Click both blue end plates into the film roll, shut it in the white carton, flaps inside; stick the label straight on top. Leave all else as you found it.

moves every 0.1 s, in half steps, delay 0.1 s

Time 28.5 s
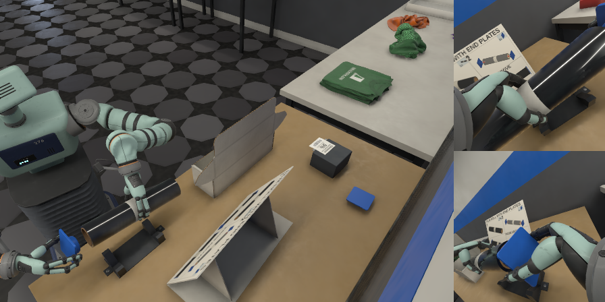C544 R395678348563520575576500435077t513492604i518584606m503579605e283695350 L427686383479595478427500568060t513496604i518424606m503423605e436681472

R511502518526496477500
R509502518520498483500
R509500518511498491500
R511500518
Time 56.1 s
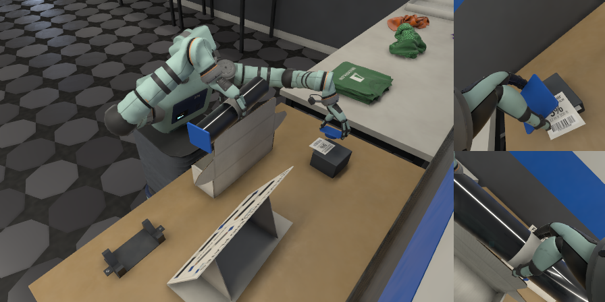C544 R498632440510599510579498439060t510502604i516574605m503575606e417628423 L595687479490599490420498560076t513506604i517417605m503417605e563675562

Rt504544491 Lt499488502i500507502m500504501 B456483513
B465487510
B475490507
B486495504
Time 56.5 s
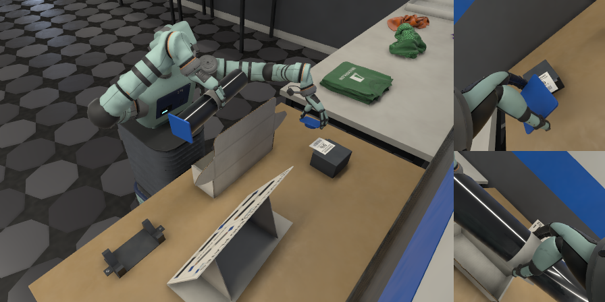C544 R486632449510599511581498442060t510502604i516574605m503575606e406628429 L582687491491599490418498558077t512506604i518416606m503417606e547675573

Rt505545491
hold
hold
hold
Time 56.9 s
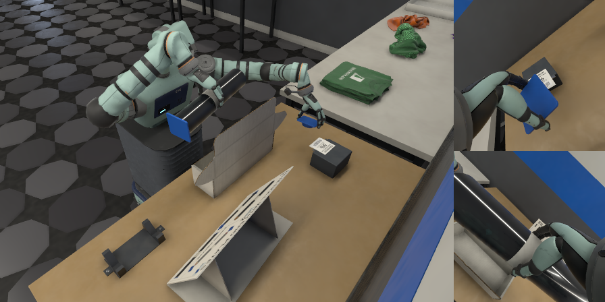C544 R486633449510599511582499442060t512502604i516574605m503574606e405628430 L582688491490599490418497557077t512506604i518416606m503417606e546675574

hold
hold
hold
hold
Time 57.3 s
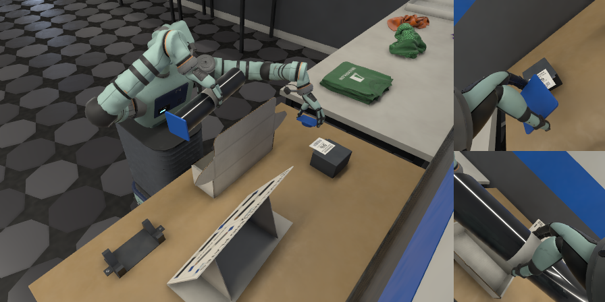C544 R485632450510599511582498442060t512501604i516574605m503574606e404628430 L581687492490599490418498557077t512506604i518416606m503417606e546675574

R497490501 L497492501
R492478504e494482506 L495478503e497484497
R489464507498500499500e488464511 L494464505499500497500e490466499
R489452507e487452515 L492452506e485452500
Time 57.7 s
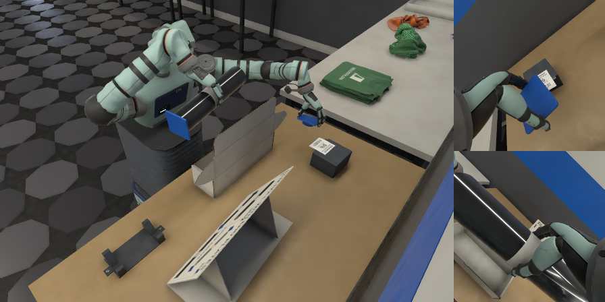C544 R485628450510599510582498442060t512501604i516574605m503574606e403623432 L581683492491599490418499557077t512506604i518416606m503417606e545671575

R494446506499500497500e489448515 L492446504e485448495
R497446503e495450517 L497446503e485450489
R498454499e496454513 L500454500e484454491
R498458499e496458511 L498460499e483456493
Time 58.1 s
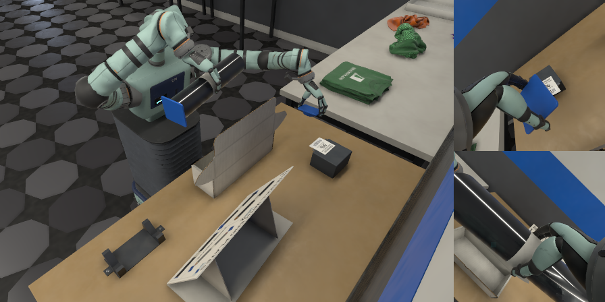C544 R484617451511599510582497442060t512501604i516574605m503574606e400611436 L581672492491599490418499557077t512506604i518416606m503417606e542659574

R498456499e496458511 L496458501498500499500e485456493
R496454501e496456511 L497456501t501489502i499509501e484456491
R495452503e498454514 L497454501e483454488
R497454501e498456512 L497456501e485454489
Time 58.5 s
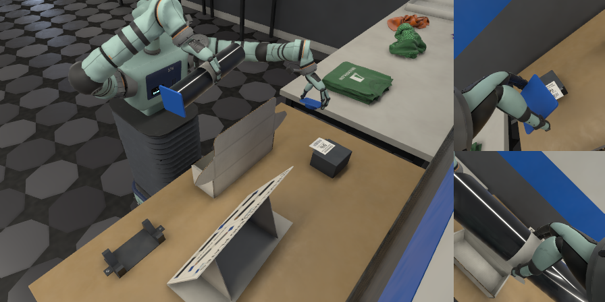C544 R484608451511599510582497442060t512501604i516574605m503574606e398601438 L581662492491599489418499558076t512506604i517417605m503417606e538648574

R498460499e499462510 L497464501e485460489
R500458500e501460511 L497462501e485458487
R500456500e501458511 L497458501e483456486
R498456499500500500500e501458511 L497456501500500500500e483454486
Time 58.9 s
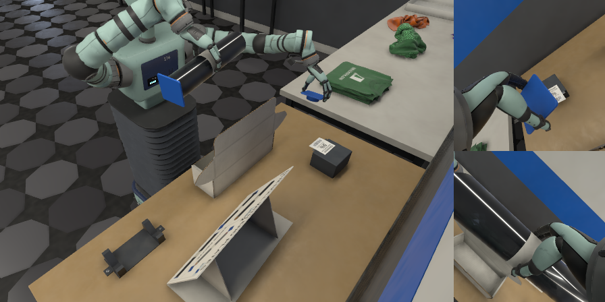C544 R485599450511599510582497442060t512501604i516574605m503574606e397591441 L581654492491599489418499558076t513506604i517417605m503417606e535638573

R496456499e501458511 L497458501e484456484
R498458499e503460511 L498462499e484458484
R500466500e504466508 L498470499502500501500e484464484
R500478500500500500500e503474503 L497482501e486476485
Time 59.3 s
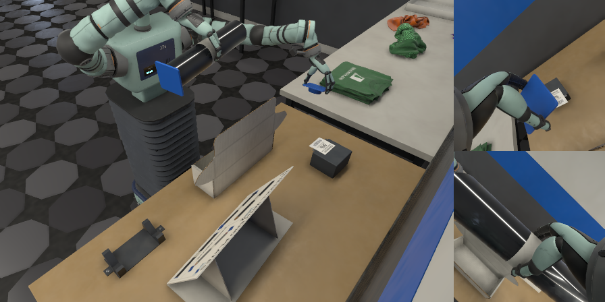C544 R485591450511599510582497442060t512501604i516574605m503574606e396582443 L581646492490599490418498558076t513506604i517417605m503417606e532629571

R499490497 L497492501
L498496499
hold
R497490501500500500500
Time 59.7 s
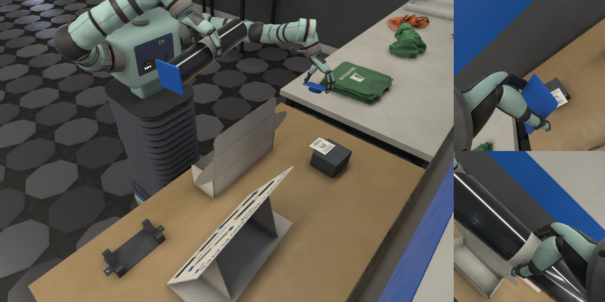C544 R485591449510599511582498442060t512501604i516574605m503574606e396581443 L581647492490599490418498558076t513506604i517417605m503417606e531628570

hold
R494494505 L494494506
R496520507500502500500 L483500514492500506500
R500550508 L470506522484502512500
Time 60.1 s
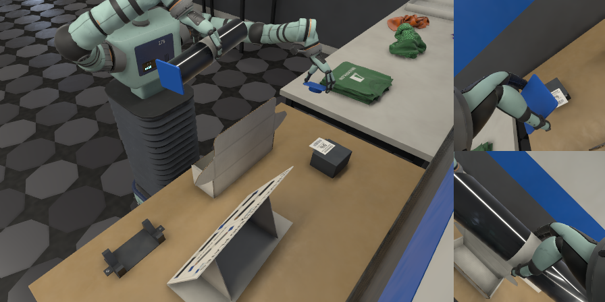C544 R485594450510599511581498442060t512501604i516574605m503574606e396582442 L580647493488599488418498558076t513506604i517417605m503417606e531629572

R503574509503502499500 L455512530478504518500
R505590512503504497500 L445516535472504523500
R502596515503504499500 L437516535469504524500
R497596518503504499500 L430514535469504524500t499488502i501507502m500504500
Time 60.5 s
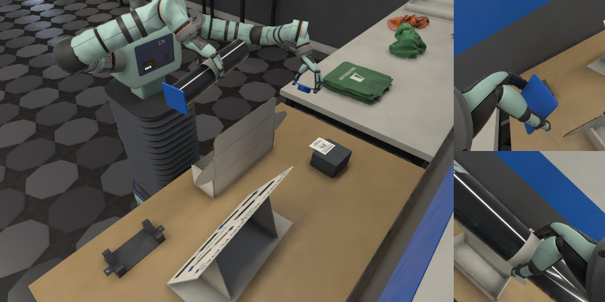C544 R487614452512599512580498440060t512501604i516574605m503574606e394590437 L569651499474592469420498560076t513506604i517417605m503417606e532639589

R496594520503504497500 L425514531471506525500
R494594519505504497500 L422512528471506527500
R494594519504506499500 L421514526471504527500
R495594522503506499500 L419514523471506525500e469558553
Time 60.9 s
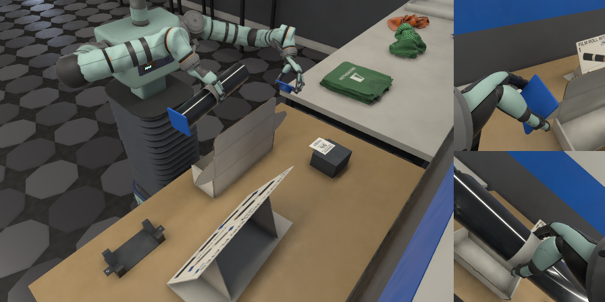C544 R487637456514598515577498437060t512501604i516574605m503574606e394599434 L552654504458576451422497563077t512506604i518416606m503417606e528649605

R495592524503504499500 L417516518469506524500
R490592524503504499500 L412520512469506526500t502489502i499509501
R489592528503504497500 L407524502471506527500
R487588529503504497500 L406528492471504525500
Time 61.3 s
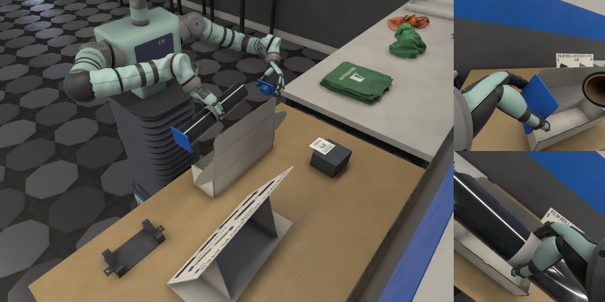C544 R486659462516597516575498434060t512501604i516574605m503574606e397610432 L532659506443555438425498567076t512506604i518417606m503418606e519663615

R488572526503504499500 L418524489475504519500
R490552520503504499500 L436518490481504515500
R492526512 L463508493489502509500
R494504505 L486500498
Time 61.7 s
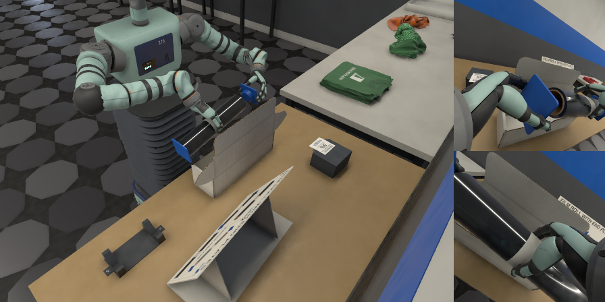C544 R484672466518597517573499432060t512501604i516574605m503574606e399618431 L519663504437539432427499568076t513507604i517418605m503418606e510675615

hold
hold
hold
hold
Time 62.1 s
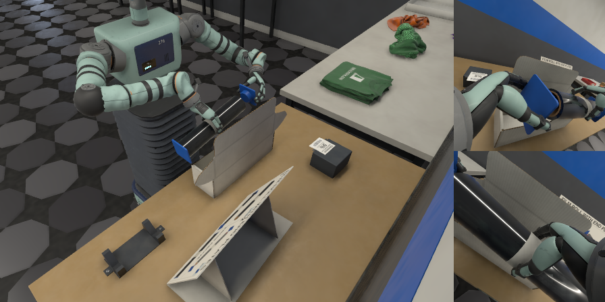C544 R484672467518597518573499432060t512501604i516574605m503574606e399619431 L519663504437538433427499568076t513507604i517418605m503418606e510675615

hold
R498494499 L496496501
Lt499488502
hold
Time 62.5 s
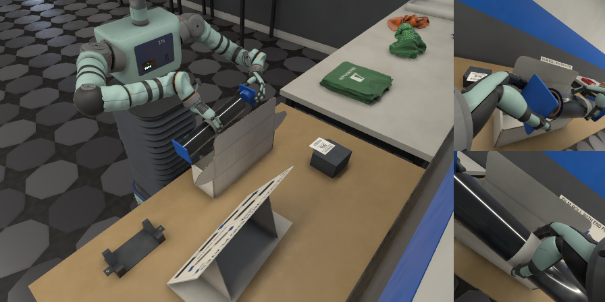C544 R484672466518597518573499432060t512501604i516574605m503574606e399619431 L518663504437538433427499568076t513507604i517418605m503418606e510675615

hold
L488498490499500502500
L481500481501498504500e496516478
L477502480501498504500
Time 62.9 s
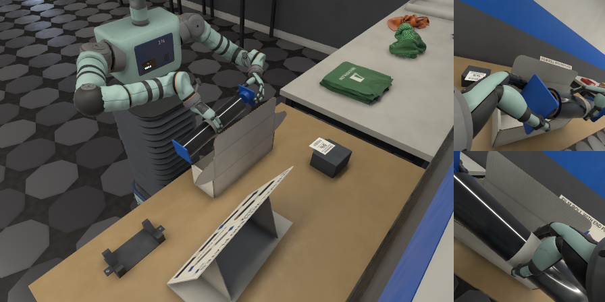C544 R484672466518597517573499432060t512501604i516574605m503574606e399619431 L517663502436537432427498568076t512506604i517418605m503418606e510676613

L478502483501498504500
L481500486
L483498486
L485498489t501488502
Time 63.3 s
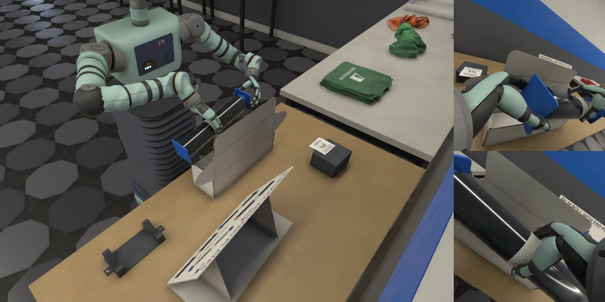C544 R484672466518597518573499432060t512501604i516574605m503574606e399619431 L513664498436536432426496567076t512506604i517418605m503418606e509679610

L487500490
L487500490
L488500490
L491498495
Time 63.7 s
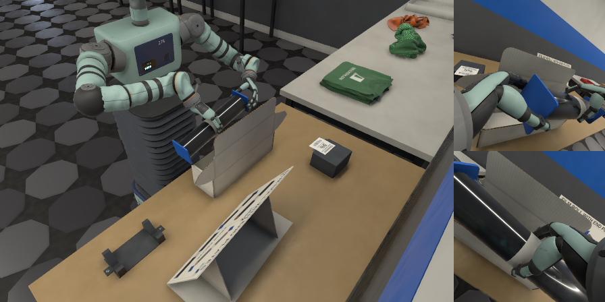C544 R484672466518597518574499432060t511501604i516574605m503574606e399619431 L510665495436536432426496567076t512506604i517417605m503418606e508680607

Rt505545490i501468494m499483497
hold
hold
L493498496t502481503i499513502m500506500
L488498492t502471502i499519502m500510500
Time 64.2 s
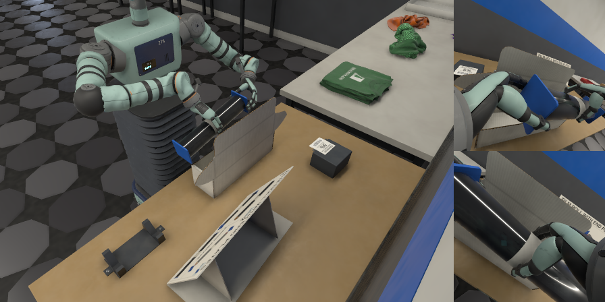C544 R484672466518597517573499432060t511501604i518574605m502574606e399619431 L510665494436536432426496567076t512506604i517417605m503418606e508680606

L485500489t502470502i499520502
L483500486t502470501
L481502486
L479502485
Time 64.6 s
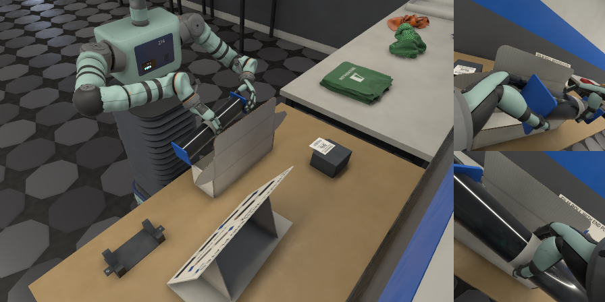C544 R484673465517597517573499432060t508502604i516574605m501575606e398619431 L508665493437536432426496567074t512505604i516417605m503419606e508681605

Rt507546490i501469494m503483497 L480502483t502469501i501519502
L479504481
L477506480
L476504482
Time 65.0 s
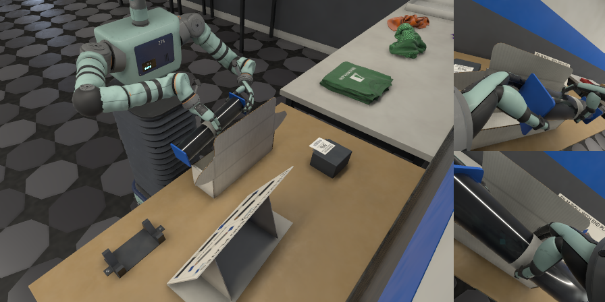C544 R484673465517597517572499431060t504502604i516574605m502575606e398619431 L506666490437536431426496567073t511505604i517416605m503423606e507682602

L479504485
hold
L485502489
hold
L487502490
L496500501
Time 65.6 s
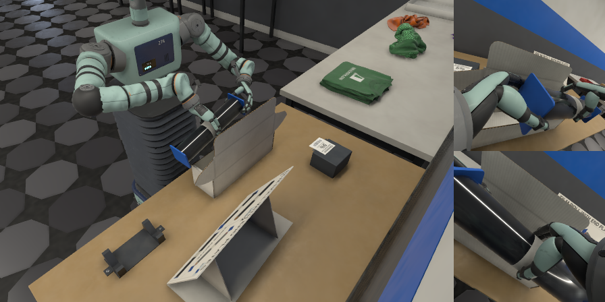C544 R483673464518597517572499431059t502503603i515575605m502576606e398619431 L506666490437536432426496567072t511505604i517416605m503423606e507683602

L507496513
L513496519
L517496520
Rt506546490 L512494514
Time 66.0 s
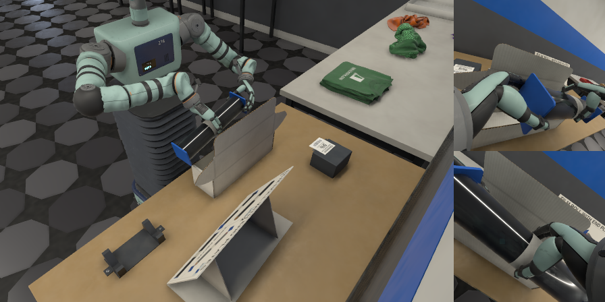C544 R484672466518597517573499432060t508502604i518574605m504575606e399619431 L508665493436536432426496567072t512504604i518416605m504422606e508680606

hold
hold
hold
Rt502546490m499484497 L497496501500500500500
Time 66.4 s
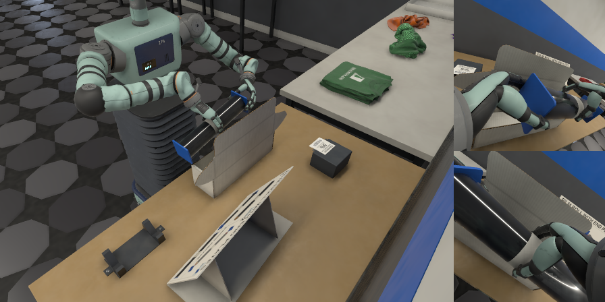C544 R485672467518597518574499432060t510502604i519574605m505575606e399619431 L509665494436536432427496568073t512504604i518416605m504422606e509680606

hold
hold
hold
L497496501500500500500
hold
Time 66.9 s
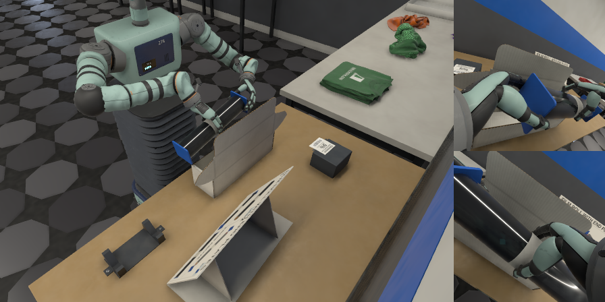C544 R485672466518597517573499432060t508502604i518574605m504575606e399619431 L508665493435536433427496568072t512504604i518416605m504422606e509680606

Lt500470500m500506499
Rt503546490
L497496501
hold
hold
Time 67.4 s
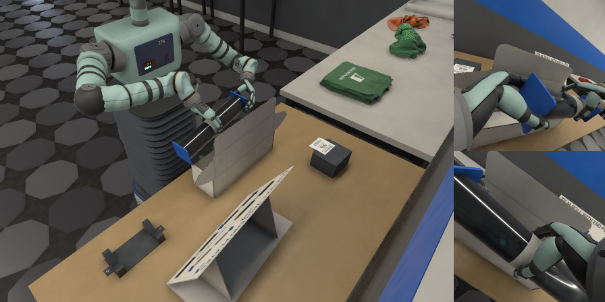C544 R484672466518597517573499432060t507502604i518574605m504575606e399619431 L508665493435535433427495568072t512504604i518416605m504422605e509680606

hold
Rt502546490 Lt500476501i499516502m500505499
Lt500491501i500506501m500502500
Lt500501500i500499500m500499500
Lt500501500
Lt500501500i500498500m500498500
Lt500500501i500499500m500497500
Lt500502500i500496499m500493500
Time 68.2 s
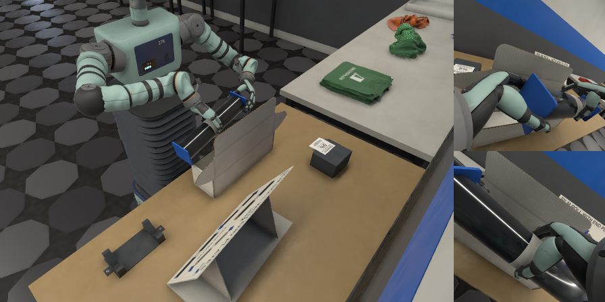C544 R484672466518597517573499432059t506502604i518574605m504575606e399619431 L508665493435536433427496568080t512509603i518413605m504420606e509680606

Lt501508497i500491496m500485498
Lt501508496i500493496m500488497
Lt501507496i500497498
Lm499498499
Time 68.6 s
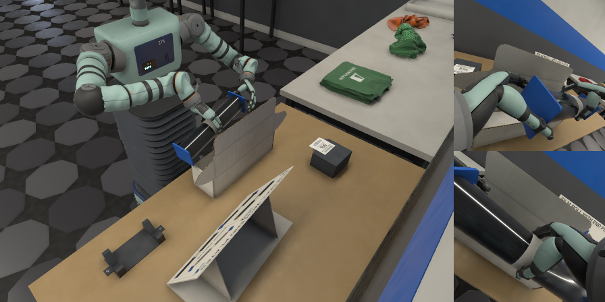C544 R484672466518597518573499432059t502503603i518574605m504576606e399619431 L508665493435536433427496568080t513518599i518406601m504407603e509680606

Rt507544491m500482497 Lt501502499i500501501
L499496504t502502498
Rt509544491 L512494516501498498500t501500498
L527490529499496497500t499497501
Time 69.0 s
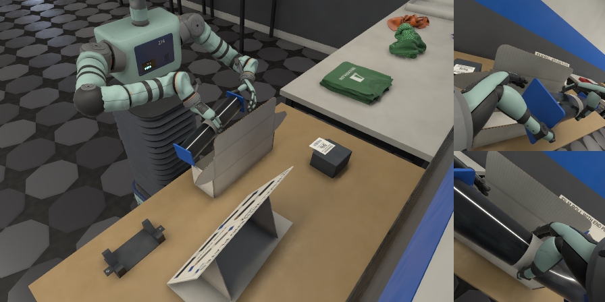C544 R484672466518597518573499432059t501503603i519574606m505576606e399619431 L510665495436536432426496568080t514520598i518407602m503406603e509679607

L529488534t499495503
Rt511544491 L524490531500500500500
L513494519
hold
